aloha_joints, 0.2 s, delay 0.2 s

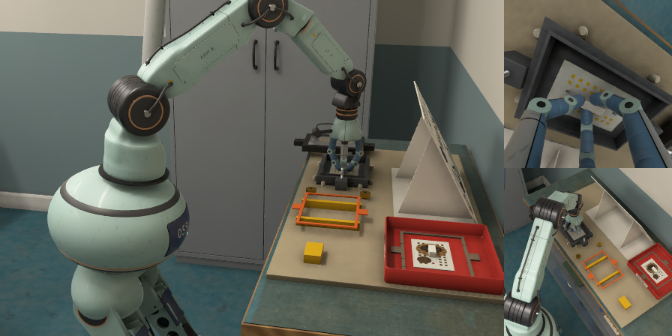R joints -39 43 85 -4 44 -49, 438 372 39, 1 5 -100, 1 100 5, 11, tips 0 -14 143, 12 4 145, -12 4 145. Torso joints 287. Base. Camera 509 -1284 617, -19 92 -33, 98 20 1
[-0.673, 0.754, 1.485, -0.068, 0.770, -0.849, 0.08, 0.000, -0.014, 0.143, 0.012, 0.004, 0.145, -0.012, 0.004, 0.145, 0.287, 0.000, 0.000, 0.000]

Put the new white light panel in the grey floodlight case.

[-0.672, 0.760, 1.483, -0.068, 0.766, -0.849, 0.12, 0.000, -0.017, 0.143, 0.015, 0.005, 0.145, -0.014, 0.006, 0.145, 0.287, 0.000, 0.000, 0.000]
